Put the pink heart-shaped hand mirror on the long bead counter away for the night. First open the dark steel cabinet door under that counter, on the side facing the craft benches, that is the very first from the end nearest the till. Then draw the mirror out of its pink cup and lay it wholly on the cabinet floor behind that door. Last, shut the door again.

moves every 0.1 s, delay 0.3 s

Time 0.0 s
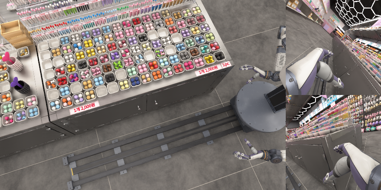C570 R689867421416549475455463581097t515488623i521606624m504606625r487607622l472604602e754822486 L658856288428509568569509572096t515512623i521394624m504394625r487393622l472396602e787833278

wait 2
Ri501500500r500489501l500498501
Ri502500500m501500500r500458494l502476507
Rm502500500r502436467l506446496
Rm502500500r503448447l507438468
Ri501500500r502476456l504462454
Rl502488463
Rl500501483
Rt500501500i500499500m500499500r500501495l501500494
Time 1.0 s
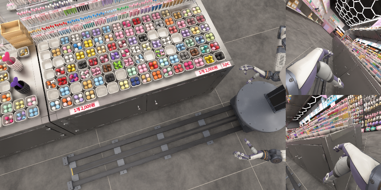C570 R689867421416549475455463581097t515488623i523606624m506606625r490540581l478542587e754822486 L658856288428509568569509572096t515512623i521394624m504394625r487393622l472396602e787833278

R498503506500498500500t500512501i500485501m500488500 L505501506501501500500
R496509515499494499500i500485501 L512501514502503499500
R493517527498489498500t500514501i500487500m500488500r500500499 L522502525503506498500
R491522535497485497500t500512500i500489500m500488500 L529503534504508498500
R488527542496483496500t500513500i500488500m500488500 L534504543507509497500
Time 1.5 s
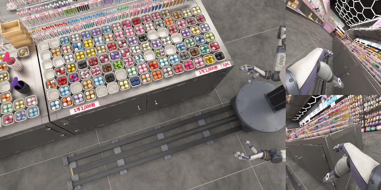C570 R688867422417549474453463581089t515494624i524596626m506600625r490541567l479539560e751820489 L659857290428508569570509571096t515512623i521394624m504394625r487393622l472396602e789833279

R485532546494482495500t500513500i500488500m500488500 L537503547509510497500
R482533549491484491500t500512500i500495500m500488500 L539503549511510496500
R480530549487487486500t500504500i500495500m500495500 L539503549512509496500
R479522551485490481500t500502500m500495500 L540503550513508495500e521489510
R480512553486492478500t500498500i500499500m500499500 L539502550514507495500e520490512
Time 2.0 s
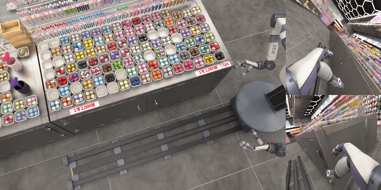C570 R683881441431551448431473567051t515514624i524578625m506581625r490540566l479539560e731805505 L676858310439503579579498561096t515512623i521394624m504394625r487393622l472396602e800826280

R483504556489493477500t500508499i500497499m500495499r500500499l500500499 L539501550516507495500e519491513
R485501558492492477500t500501500i500499500m500499500l500501500 L540500551518506494500
R486499558494492479500t500510499i500494500m500495499r500500498l500500499 L539499551518504493500
R487498557496491482500t500499500i500500501m500501500r500500501l500500501 L538498551518503492500
R489497552498491485500i500501500m500501500r500500501 L535498547517503493500
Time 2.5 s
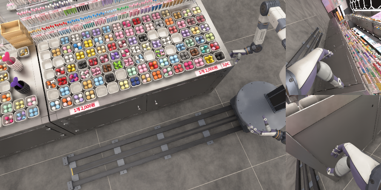C570 R675889467460555427418514555040t515520624i524574625m506574625r490540566l479539559e704783512 L696858335449487585585477547096t515512623i521394624m504394625r487393622l472396602e810821286

R490498546500492487500r500500501 L531498543516502493500
R492498540501493489500 L527499538514501494500
R494499534501494491500 L522498532511501494500
R495499527501495493500 L518498526509501495500
R496499521501496495500 L513498520507501496500
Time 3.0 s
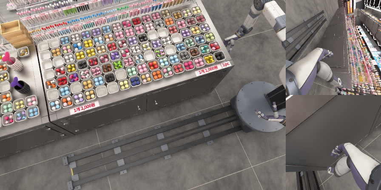C570 R670888493489559420418540541039t515520624i524573625m506574625r490540566l478539560e692773510 L714857359449468580582453533096t515512623i521394624m504394625r487393622l472396602e818818296

R497499514501498497500 L508499512504501498500
L504500505
hold
L500500500
hold
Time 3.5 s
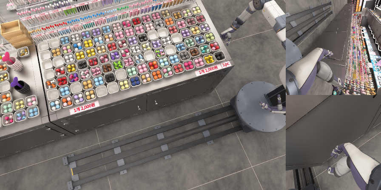C570 R669888505500561421419547536039t515520624i524574625m506574625r490540566l478539560e691772510 L721856370448462576579444526096t515512623i521394624m504394625r487393622l472396602e820817300

hold
B501500498
B502500496
B504500493
B506500489
B508500486
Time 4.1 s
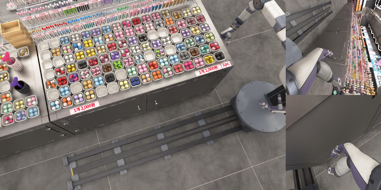C570 R669888505499561421420547537039t515520624i524574625m506574625r490540566l478539560e692772510 L721856370449462577579444525096t515512623i521394624m504394625r487393622l472396602e819817299

B509500483
B511500481
B513501478
B515501475
B517501472
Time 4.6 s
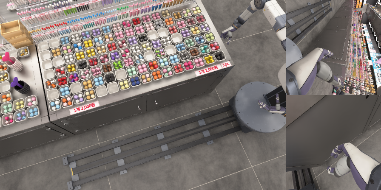C570 R671888508496561421422547541039t515520624i524574625m506574625r490540566l478539560e695772512 L717856370452462579580444521096t515512623i521394624m504394625r487393622l472396602e810817295

B520502469
B523503467
B525504465
B527504462
B530506458
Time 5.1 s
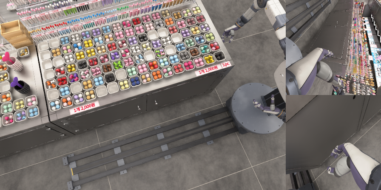C570 R676888512487561422426547549039t515520624i524574625m506574625r490540566l478539560e700772514 L707856371461462584582444513096t515512623i521394624m504394625r487393622l472396602e791817285

B533508456
B535509455
B538511452
B540514451
B543517449
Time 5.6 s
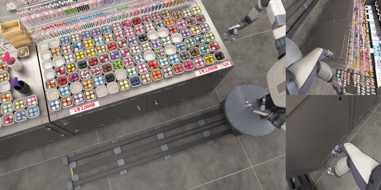C570 R682887516475561425435547559040t515520624i524574625m506574625r490540566l478539560e706772513 L691856371474462589583444500096t515512623i521394624m504394625r487393622l472396602e760817273

B546519446
B548522444
B549526443
B550530442
B551533441
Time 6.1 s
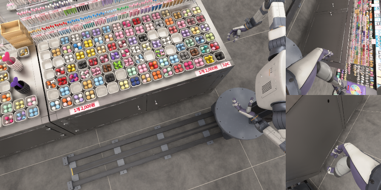C570 R687888514461561431447547571040t515520624i524574625m506574625r490540566l478539560e709772506 L668856370492462592582444484096t515512623i521394624m504394625r487393622l472396602e715817259

B552536440
B553541437
B553545436
B552549436
B550553435
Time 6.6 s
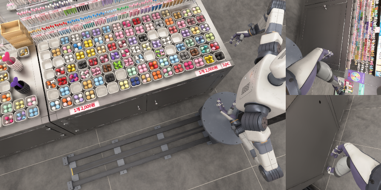C570 R689888503447561441464547581040t515520624i524574625m506574625r490540566l478539560e709772489 L638856367513462592576444466096t515512623i521394624m504394625r487393622l472396602e659817248

B549555435
B547559434
B543562435
B541564434
B538565434
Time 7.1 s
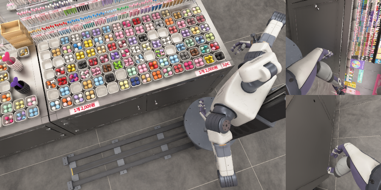C570 R687888481434561456485547587040t515520624i524574625m506574625r490540566l478539560e703772462 L605856362535462586565444449096t515512623i521394624m504394625r487393622l472396602e595817240

B535568433
B530570434
B527571434
B524570434
B519568436
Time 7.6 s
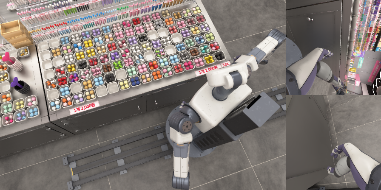C570 R681888450425561474507547588040t515520624i524574625m506574625r490540566l478539560e692772426 L571856355555462574551444434096t515512623i521394624m504394625r487393622l472396602e532817239

B515568436
B511567437
B507565438
B505563439
B502560442
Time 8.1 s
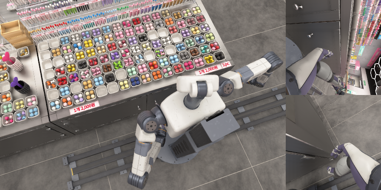C570 R670888413421561493529547583040t515520624i524574625m506574625r490540566l478539560e676772386 L540856347572462559533444424096t515512623i521394624m504394625r487393622l472396602e475817243

B498557443
B496553444
B495550445
B493548447
B491544449
